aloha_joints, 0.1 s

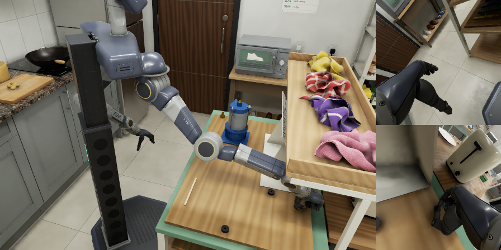R joints 57 58 -22 22 48 -51 -52, 521 -646 817, 0 0 -100, 99 -17 0, 6, tips 18 31 107, 18 61 108, 7 44 66, -10 41 58, -21 41 53. L joints 2 -39 12 80 35 -5 -26, 191 288 607, 0 0 -100, -96 -29 0, 96, tips 15 12 123, 21 -106 124, 4 -106 125, -13 -107 122, -28 -104 102. Torso joints 624. Base. Camera -230 -1092 1655, 39 75 -53, 89 -45 2
[0.032, -0.686, 0.218, 1.391, 0.619, -0.090, -0.455, 1.00, 0.015, 0.012, 0.123, 0.021, -0.106, 0.124, 0.004, -0.106, 0.125, -0.013, -0.107, 0.122, -0.028, -0.104, 0.102, 1.001, 1.008, -0.391, 0.381, 0.840, -0.898, -0.910, 0.07, 0.018, 0.031, 0.107, 0.018, 0.061, 0.108, 0.007, 0.044, 0.066, -0.010, 0.041, 0.058, -0.021, 0.041, 0.053, 0.624, 0.000, 0.000, 0.000]

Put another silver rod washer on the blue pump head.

[0.029, -0.687, 0.219, 1.391, 0.620, -0.089, -0.454, 1.00, 0.015, 0.012, 0.123, 0.021, -0.106, 0.124, 0.004, -0.106, 0.125, -0.013, -0.107, 0.122, -0.028, -0.104, 0.102, 1.047, 0.938, -0.419, 0.573, 0.788, -0.979, -0.814, 0.00, 0.018, 0.033, 0.105, 0.019, 0.056, 0.106, 0.007, 0.045, 0.065, -0.011, 0.042, 0.057, -0.021, 0.042, 0.052, 0.624, 0.000, 0.000, 0.000]
